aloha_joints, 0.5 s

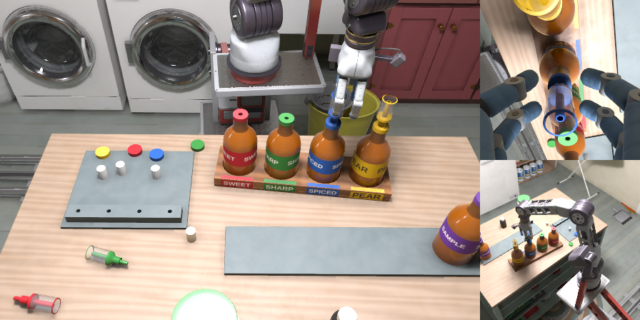R joints -18 12 103 0 65 34, 749 148 254, 1 1 -100, 96 -29 1, 40, tips 18 -28 147, 18 28 147, -18 28 147, -18 -28 146. Torso joints 399. Base. Camera 1468 -141 862, -68 6 -73, 8 100 1
[-0.307, 0.204, 1.799, 0.004, 1.128, 0.601, 0.32, 0.018, -0.028, 0.147, 0.018, 0.028, 0.147, -0.018, 0.028, 0.147, -0.018, -0.028, 0.146, 0.399, 0.000, 0.000, 0.000]

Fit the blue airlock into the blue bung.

[-0.308, 0.180, 1.732, 0.003, 1.219, 0.601, 0.24, 0.018, -0.023, 0.147, 0.018, 0.023, 0.147, -0.018, 0.023, 0.147, -0.018, -0.025, 0.146, 0.399, 0.000, 0.000, 0.000]
